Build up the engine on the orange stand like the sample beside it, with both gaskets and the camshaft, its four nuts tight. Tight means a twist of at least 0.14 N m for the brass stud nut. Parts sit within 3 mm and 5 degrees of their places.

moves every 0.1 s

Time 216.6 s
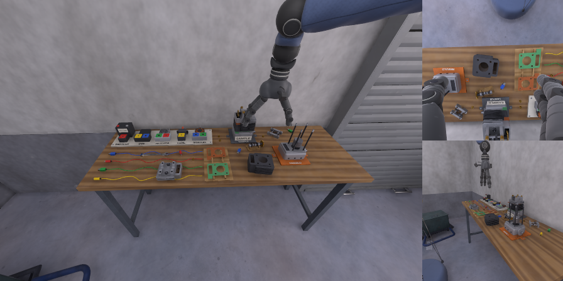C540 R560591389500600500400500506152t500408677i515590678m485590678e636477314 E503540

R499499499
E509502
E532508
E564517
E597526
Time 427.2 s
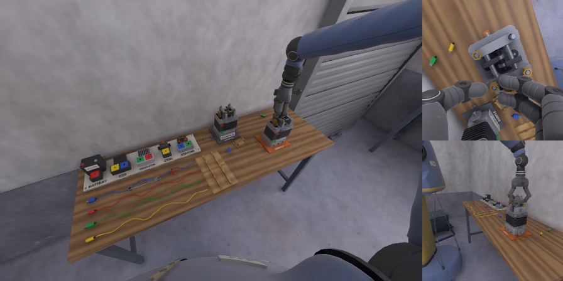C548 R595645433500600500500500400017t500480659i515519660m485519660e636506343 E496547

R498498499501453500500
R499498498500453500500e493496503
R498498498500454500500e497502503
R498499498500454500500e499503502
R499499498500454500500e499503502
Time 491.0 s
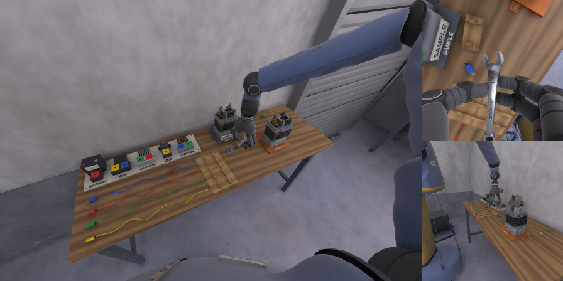C548 R546664395499600501574501433010t500483658i515515660m485515660e625518354 E496547

R555470507499488499500
R556471506499488499500e537483469
R556472506500488499500e534484469
R556473507500488499500e535490468
R555474507500488499500e541510468
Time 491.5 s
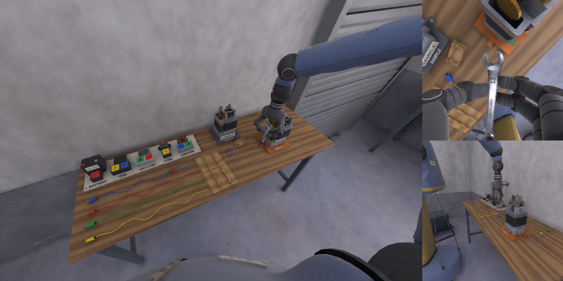C548 R578649399499600501588501452010t500483658i515515660m485515660e646510336 E496547

R552477506500489499500e545531469
R545484504500491499500e535529475
R535490504500493499500e520515483
R519497503500496499500
R508502501500498499500
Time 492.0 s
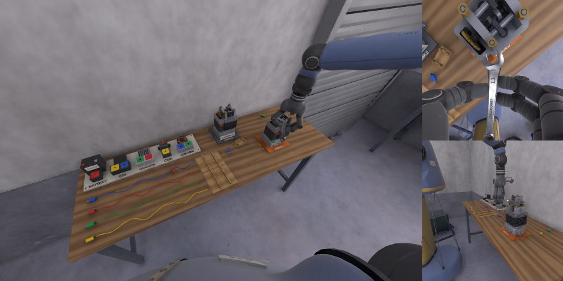C548 R596644402499600501593501464010t500483658i515515660m485515660e662519323 E496547

R502503499
hold
hold
hold
R499499500500501500500
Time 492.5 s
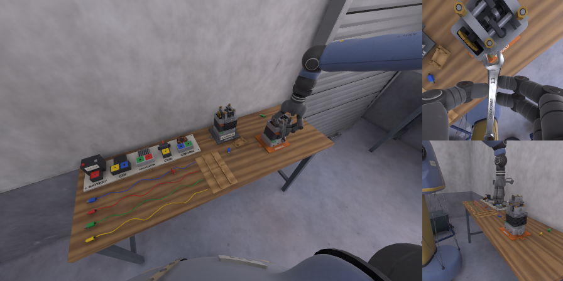C548 R597645401500600501593500465010t500483658i515515660m485515660e663520323 E496547

R499500501500502500500
R498502501500502500500
R499503500501501501500
R499503499501500502500
R499503498
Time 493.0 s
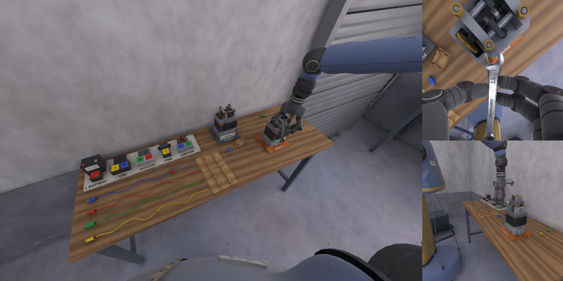C548 R597647402498600501593502462010t500483658i515515660m485515660e663521323 E496547

R499503498
R499503499
R499502500
R499500501
R499498502
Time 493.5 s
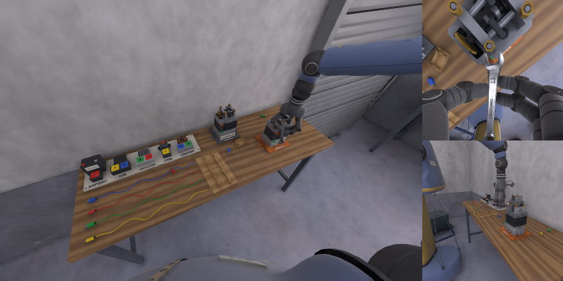C548 R597649403498600501593502463010t500483658i515515660m485515660e663522324 E496547

hold
R500498500
R502498499500498500500
R504498499500496500500e506511497
R505498499500493500500e508515496
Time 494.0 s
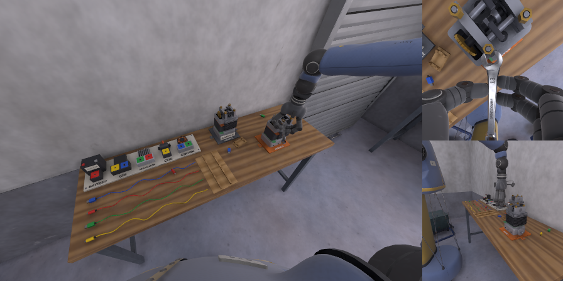C548 R599649403498600501594503467010t500483658i515515659m485515660e664524323 E496547

R505499498500491500500
R504498498500489500500
R504498499500489500500i500496499m500494497
R504498500500491500500
R502498501500494500500
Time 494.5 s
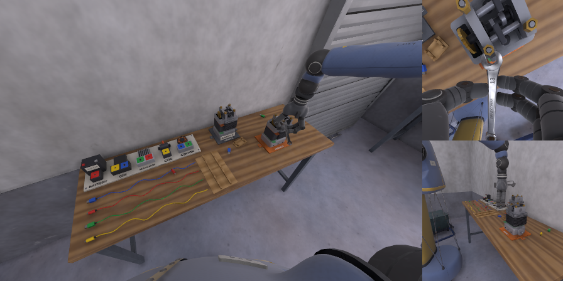C548 R601649403497600500599503484010t500483658i515515660m485515660e666526322 E496547

R500498503500496500500
R499498504
R498498504
R497498503
R497498502
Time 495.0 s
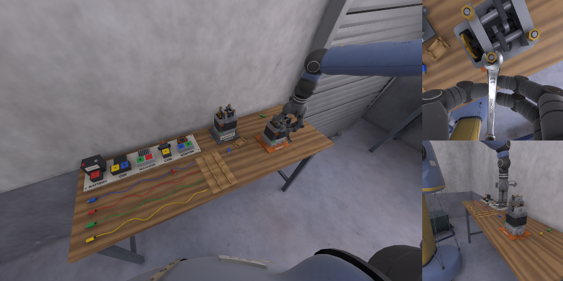C548 R601649406497600500599503487010t500483658i515515660m485515660e664526323 E496547

hold
R499498499
hold
hold
R495498499500508500500
R492498500500517500500
